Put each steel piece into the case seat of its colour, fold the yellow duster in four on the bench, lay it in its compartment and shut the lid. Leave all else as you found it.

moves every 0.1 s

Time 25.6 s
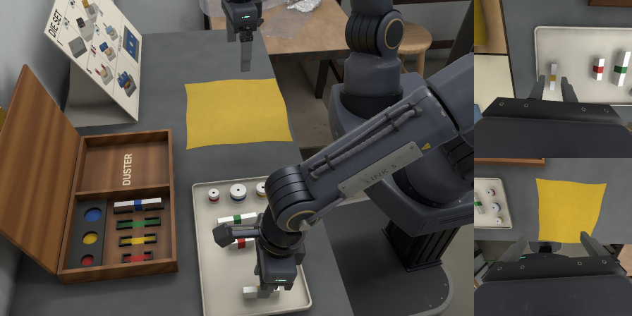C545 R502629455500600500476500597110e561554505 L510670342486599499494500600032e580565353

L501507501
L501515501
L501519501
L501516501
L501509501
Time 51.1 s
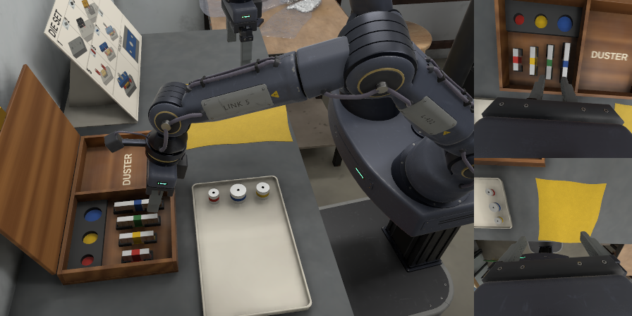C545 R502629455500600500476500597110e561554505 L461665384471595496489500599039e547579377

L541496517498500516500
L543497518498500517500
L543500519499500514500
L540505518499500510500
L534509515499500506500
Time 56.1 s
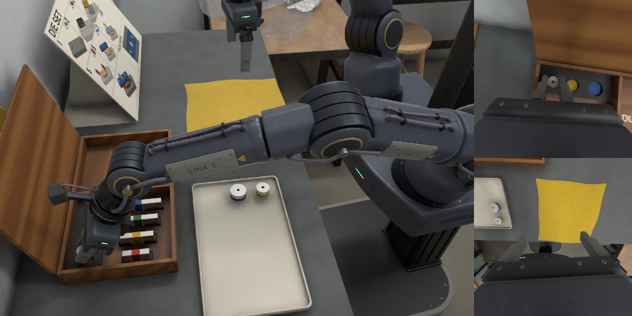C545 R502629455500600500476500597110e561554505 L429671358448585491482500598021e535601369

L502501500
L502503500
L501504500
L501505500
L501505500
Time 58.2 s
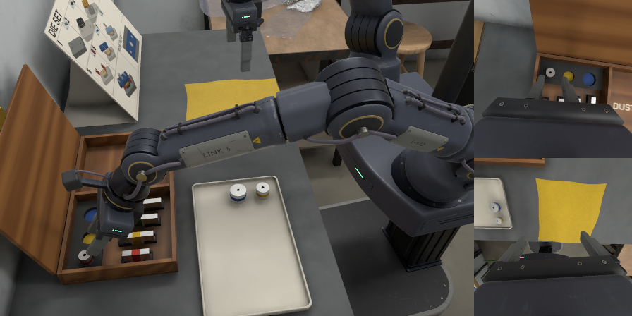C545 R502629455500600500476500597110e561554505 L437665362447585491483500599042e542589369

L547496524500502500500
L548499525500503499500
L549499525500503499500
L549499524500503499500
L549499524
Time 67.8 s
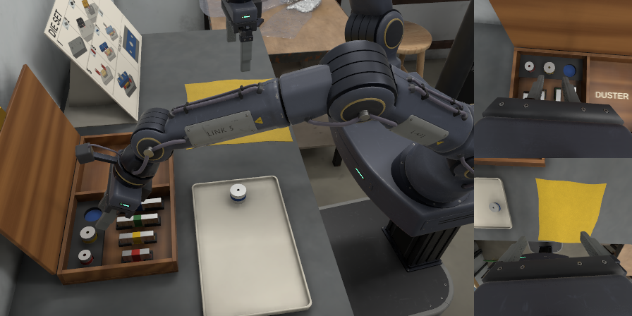C545 R502629455500600500476500597110e561554505 L439664375446584495491500600044e542587373

L554496520500503499500
L553500520500503499500
L554500521500503499500
L555499521500503499500
L554499521500503499500
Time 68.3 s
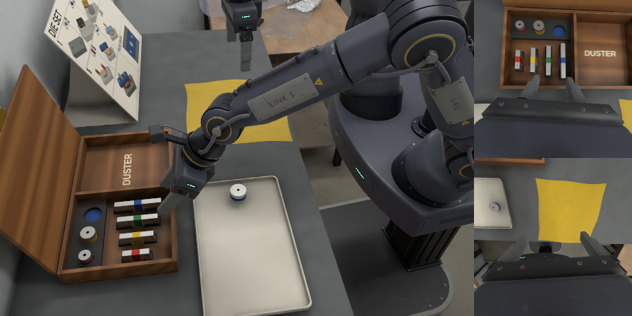C545 R502629455500600500476500597110e561554505 L467664385447585498496500600054e559568376

L554500521500503499500
L553500521500503499500
L553503521
L552507520500502500500
L544511517
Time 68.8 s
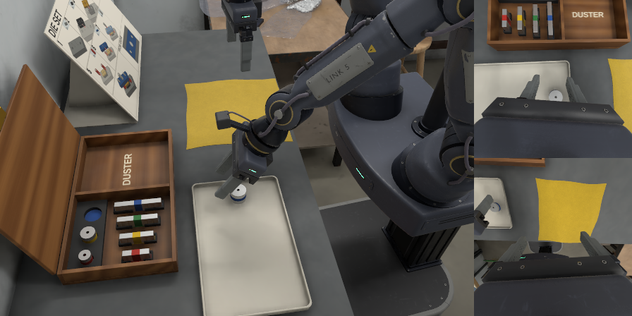C545 R502629455500600500476500597110e561554504 L494666395447585500500500600054e574557386

L533512512
L518509507
hold
hold
hold
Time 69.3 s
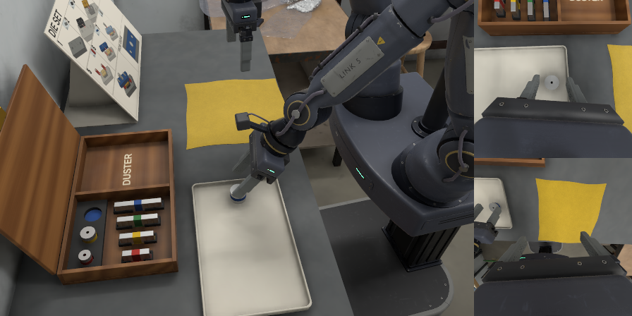C545 R502629455500600500476500597110e561554504 L500669398447585500500500600054e577556393

hold
L501499500
L501503500
L501510500
L501516500
L501516499
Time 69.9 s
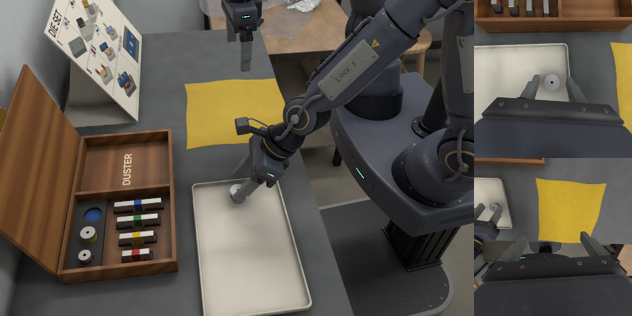C545 R502629455500600500476500597110e561554504 L500672398447585500500500600054e574557396

L501512499
hold
hold
L501499500
L501500500500500500460
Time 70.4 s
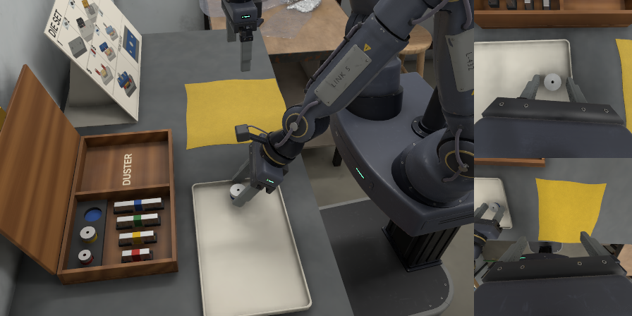C545 R502629455500600500476500597110e561554504 L500676397447585500500500600054e571559399

L501500500500500500460
L501499500500500500460
L501499500500500500460
L501499500500500500467
hold
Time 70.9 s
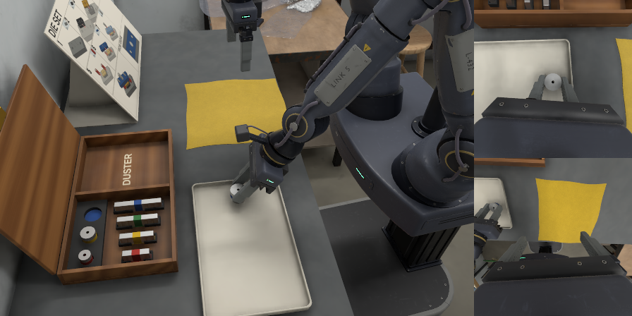C545 R502629455500600500476500597110e561554504 L500676397447585500500500600033e571559399

L500490500
L498475500
L487466498
L470468494
L454478491
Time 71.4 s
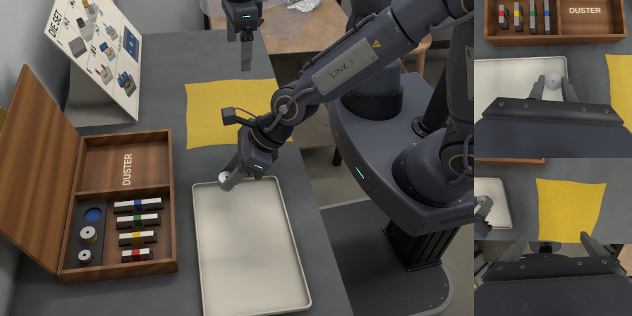C545 R502629455500600500476500597110e561554505 L492664396447585500500500600033e576556387

L446489489500499500500
L444498490
L444500490500499501500
L444500490500499501500
L445500490500499501500
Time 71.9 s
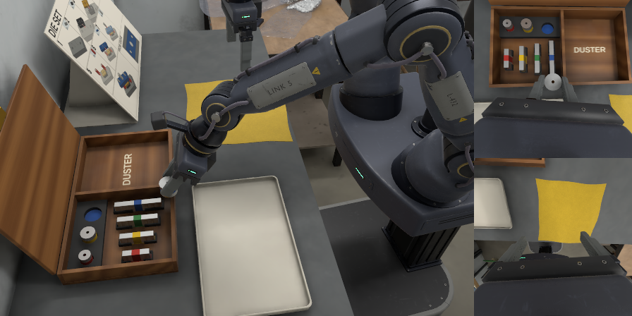C545 R502629455500600500476500597110e561554505 L462663391448585499498500600033e559567380

L444500490500499501500
L443500490500499501500
L444501490500499501500
L445504490
L453511492500499501500
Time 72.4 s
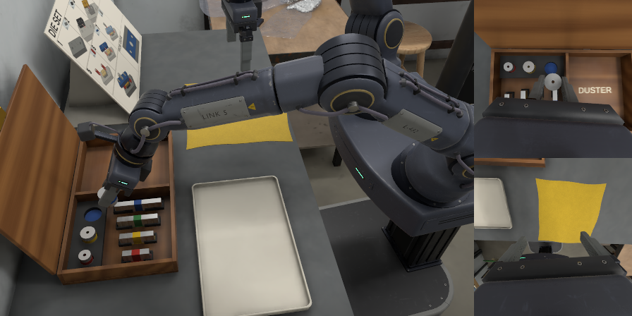C545 R502629455500600500476500597110e561554505 L433665386448585499497500600033e540588378

L467519494
L481518497
L493509500
L499501501
hold
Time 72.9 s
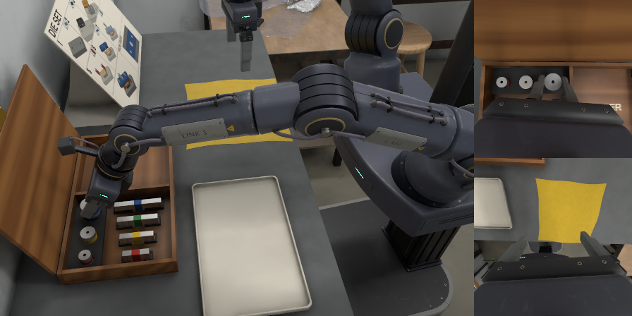C545 R502629455500600500476500597110e561554505 L426671385447585498496500600033e533601380

L501499500
hold
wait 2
L502500500
L502502500
L501503499
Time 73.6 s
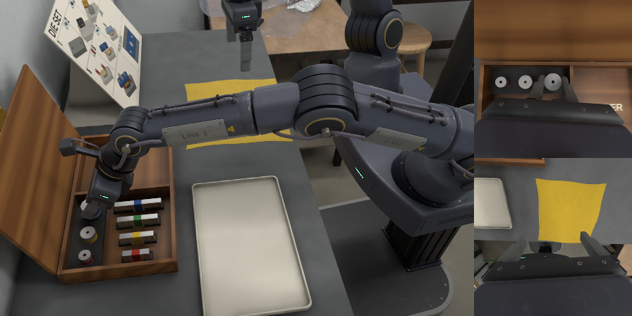C545 R502629455500600500476500597110e561554505 L426672385447585498496500600033e533601380

L501504499
L501505500
L502504501
hold
hold
hold
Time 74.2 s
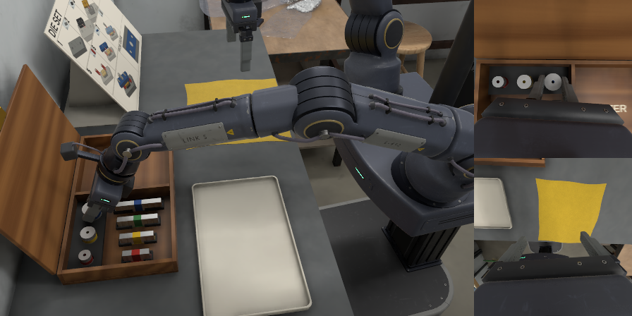C545 R502629455500600500476500597110e561554505 L426674385447585498496500600033e532602380

hold
L501500500
L501502500500500500510
L501502499500500500507
hold
hold
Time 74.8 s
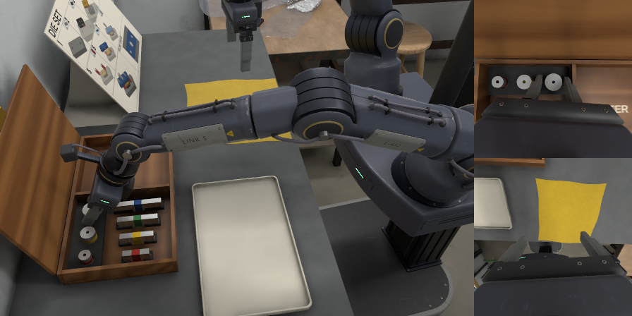C545 R502629455500600500476500597110e561554505 L426675384447585498496500600043e532603380

R501500501500499500460 L501497501
R501504504500496500460 L502483502
R501508508500492500460 L504469503499501500504
R500512512500488500460 L512469508498505499500
R500515514500485500460 L519479514497510497500
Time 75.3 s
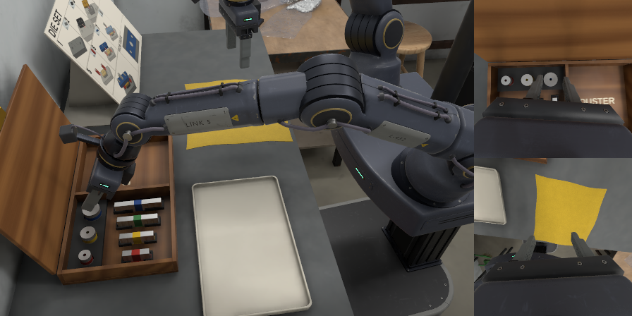C545 R501633459501600500464500593070e561554506 L429665387448586499501502600044e535597380

R500517515500483500471 L526490521497514495500e512480493
R500517516500483501500 L531496525496517494500
R500516516500484501500 L534500526495518494500
R500516516500484500500 L535501527495519494500
R500516515500484500500 L534502527495518494500
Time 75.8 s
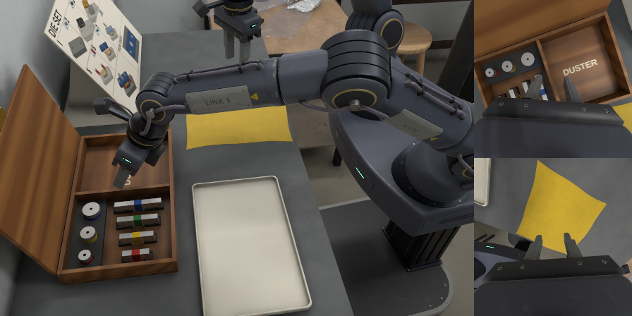C545 R501642467500600500438500579044e562555508 L445664399458590506532508594044e541586378

R499517515500484500500 L535502527495518494500
R500516515500484501500 L535501528495518494500
R500516515500484500500 L535501528495519494500
R500516516500484500500 L535501527495519494500
R500517516500484500500 L534501526496518494500
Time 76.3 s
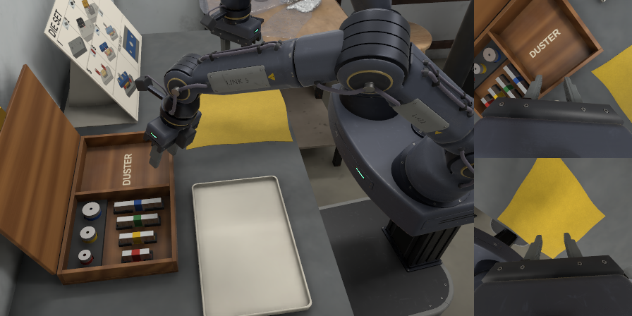C545 R501651475500600500418501557044e561555510 L463665414469595510562512578044e546579379

R500516515500484501500 L534501527496518494500
R500516515500484501500 L535501527495518493500
R500516515501484500500 L535501528495518494500
R500516515501484500500 L534501527495518494500
R500515514500484500500 L535502527495519494500
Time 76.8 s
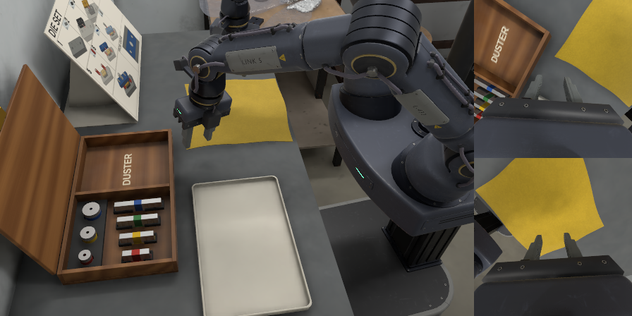C545 R500660483500600500405500531044e559557512 L480666428483598509585510552044e549575382

R500513513500484500500 L534501526495518494500
R500511512500484500500 L530501523495518494500
R500511512500484501500 L526502520495518494500
R499517521500485501500 L529508523496518494500
R498522529500486500500 L534512526496516494500
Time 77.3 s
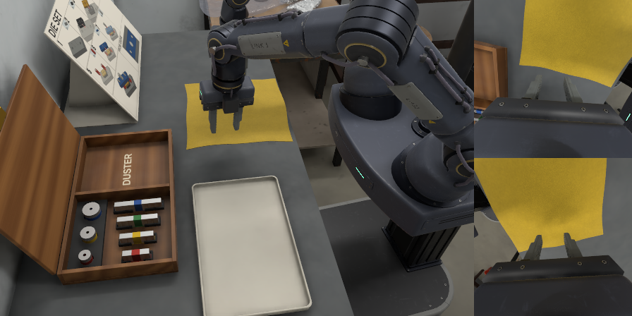C545 R499668492500600500400500503044e556558514 L496668440495600504597504522044e549575388

R499519528500488500500 L530514523496514495500
R500513521500490500500 L522512517497512496500
R500506511 L513507508498507498500
L505502502
R501499500501500501500
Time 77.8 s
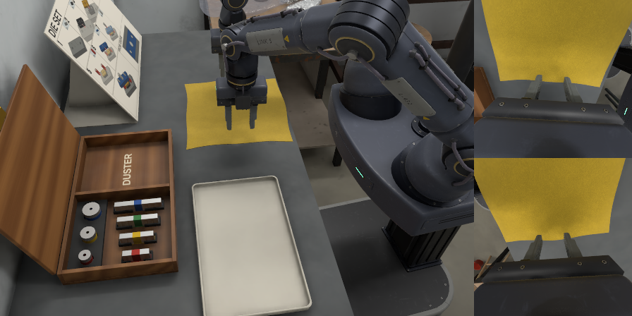C545 R499673500500600500400500492044e553560516 L503673446500600500600500508044e548576393

hold
hold
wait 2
R502498498
hold
hold
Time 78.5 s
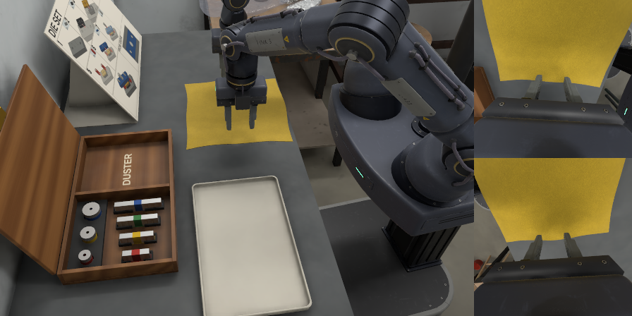C545 R499672499500600500400500492044e554560516 L503673446500600500600500508044e547576393

hold
R502508499 L503509499
R503517499 L504517499
R503519500 L503519499
R501514500 L502514500
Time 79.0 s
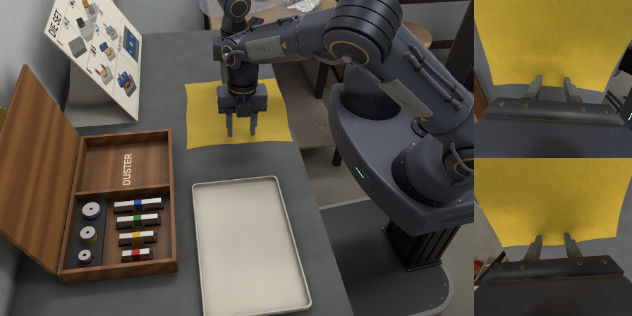C545 R500679499500600500400500492044e550561516 L504679446500600500600500508044e546578394

R501510500 L502511500
R501507499499500500488 L501507499500500500488
R501503499 L500503499
R500502499500500500490 L499503499500500500490
hold
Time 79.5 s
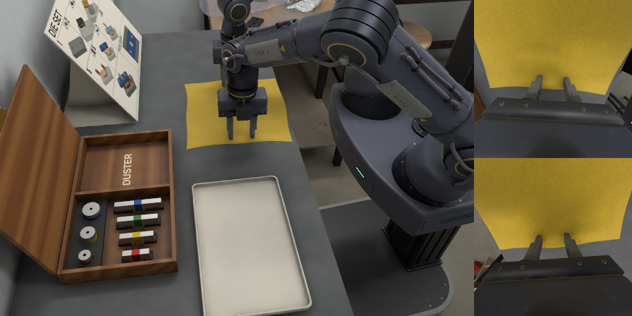C545 R500681499500600500400500492039e548562516 L504681446500600500600500508035e545579395

R499502499 L499503499501500500490
R499502500500500500490 L500503499500500500490
R499502500500500500490 L499503499500500500490
R498502499500500501490 L499503499500500500490
hold
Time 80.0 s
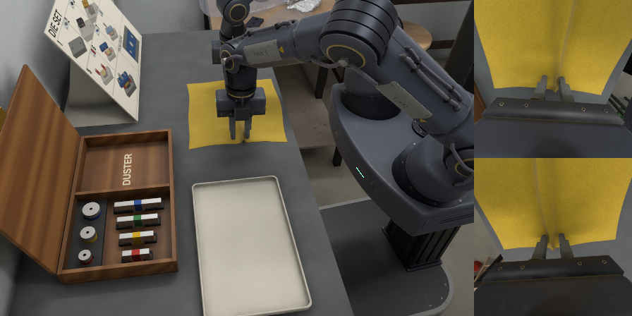C545 R499681499500600500400500492023e548563515 L503681446500600500600500509024e545580394

R499502500499500500490 L500503499500500500490
R499502500499500500490 L500503499500501500490
R499502499500500501490 L500503499500501500493
R500500499500499501493 L499501499500500500493
R498494499500499500493 L498495498500500500493
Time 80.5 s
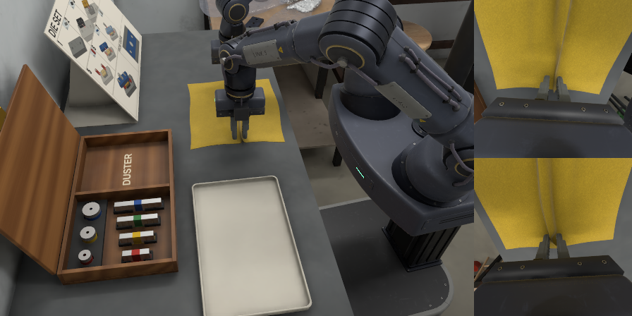C545 R498680499500600500400500491013e548563515 L503680446501600500600499508012e544580395

R496488499500500500493 L496489498
R498489499 L498489499500500501495
hold
R501498499500500500495 L501499500500500500500
hold
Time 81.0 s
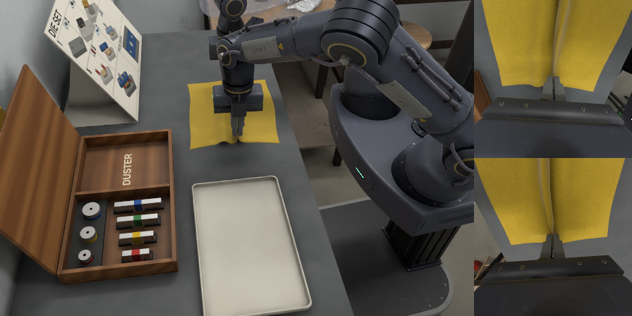C545 R497677499500600500400500492002e549562516 L502678446500600500600500508002e545579394

L501499499
R501499500
hold
R501499499
hold
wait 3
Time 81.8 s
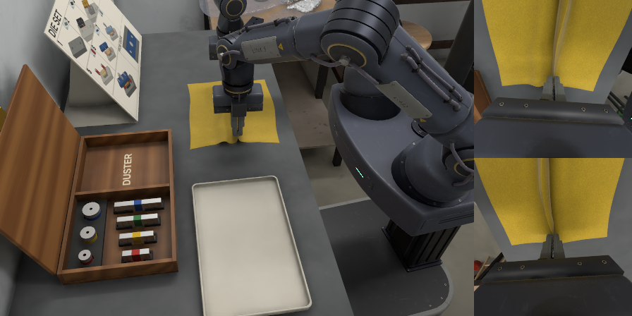C545 R497677499500600500400500492002e549562516 L502677446500600500600500508002e545579394

R495484499 L495484499
R488467499 L488467498
R482454498 L482454497
R479450498 L479450497
R477448497 L477447497
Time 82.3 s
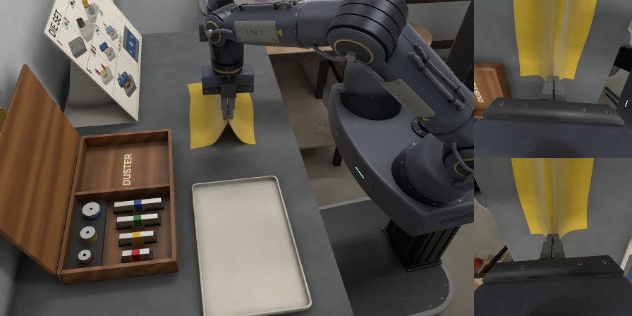C545 R490661499500600500400500492002e554560515 L495661445500600500600500508002e547577393

R480452497 L480452498
R499481499500500501500 L499481499500500502500
R520514501500500503500 L520514501500500504500
R534531503500500507500 L533531502499500507500
R536532503499500511500 L536532503499500510500
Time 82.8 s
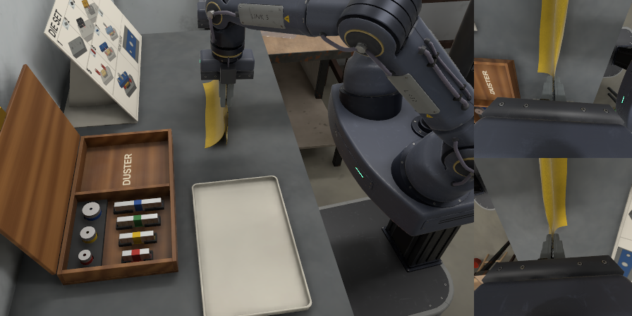C545 R492656499495600500400495492002e560557516 L496656445495600499600505508002e551572392

R537532503499500513500 L537532503499500512500
R535531503499500512500 L536531503499500512500
R535531503499500512500 L536531503499500512500
R535531503499500512500 L535531503499500512500
R528524502499500510500 L528523502500500509500
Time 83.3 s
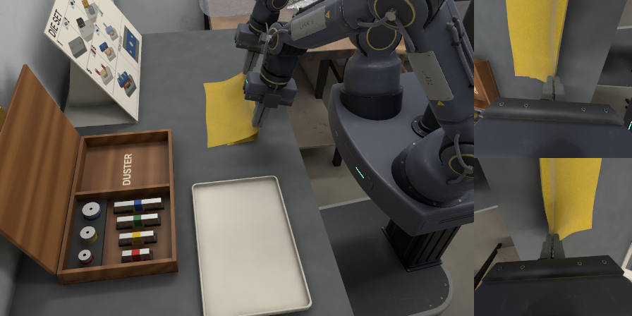C545 R510673501474596498404474492002e572555518 L515673447474596498596527508002e561564398

R520516501499500507500 L520517501500500506500
R515512500500500505512 L516513500500500505512
R512508500500500503500 L512509500499500504500
R508504499 L507504500
R504501500 L504500500
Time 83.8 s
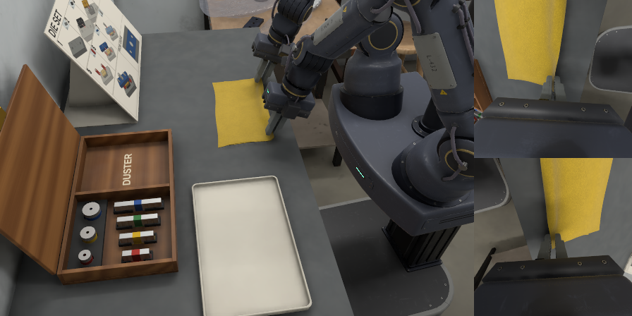C545 R518679501466594497406466492014e571555517 L522679447466594497594534508011e566563407

R504498500 L505498499
R508493501 L508493500
R511487501 L511487500
R510486500499503500500 L510478497
R505489499499507499500 L506470491500500500530
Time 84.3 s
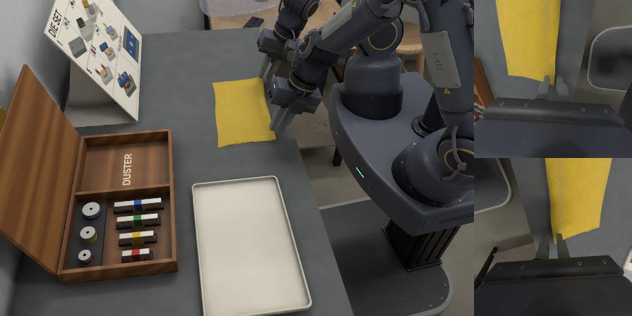C545 R521675501466594497406466494014e580554518 L526674447466594497594534508014e570560404

R502491499498511497500 L502470483501497500500
R500491499497515497500 L500475477502494499500
R500490499497516497500 L499484476502489498500
R500491499497516497500 L498492479503485497500
R498492500497516496500 L498496480503482497500
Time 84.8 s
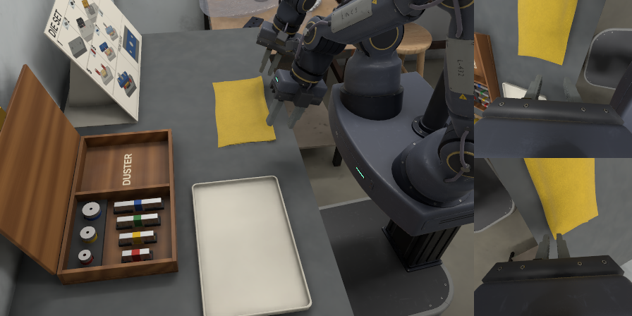C545 R521671501471596501406471519014e584554518 L525664437469595496592531522044e576556391

R497493500497516496540 L497497477503481498500
R496494500498516496500 L497497475503482498500
R496496500498517497500 L497497474504482497500
R496498499497516497500 L497497474504482497500
R496499499497516497500 L497497474503481497500
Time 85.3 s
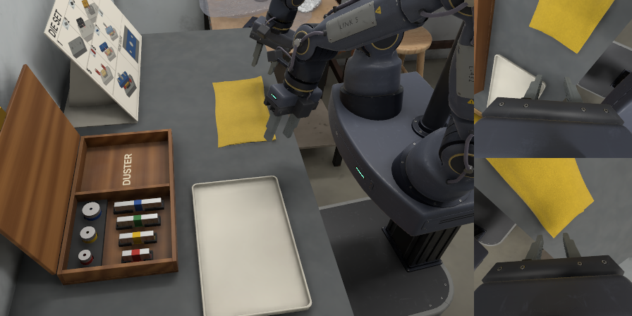C545 R519669501478597504414479547047e582554518 L523662425476597492581524553044e578555385

R494500500497516497500 L498497474503482497500
R494501500497516497500 L498498474503482497500
R493502500497516496500 L497497473503482498500
R493502499497516496500 L497497474503482498500
R491502499498516497500 L498497474504482497500
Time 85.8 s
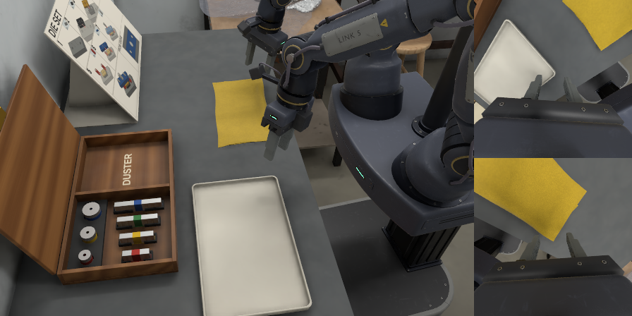C545 R515670501485599504430487571054e574554517 L521661411483598491561517577044e580555380

R491502499498516497500 L498497474504482497500
R492502499497516497500 L497497474503482497500
R493502500497516497500 L498497475503482497500
R492503500497517497500 L497497474503481498500
R491503500497516497500 L498497474503482498500
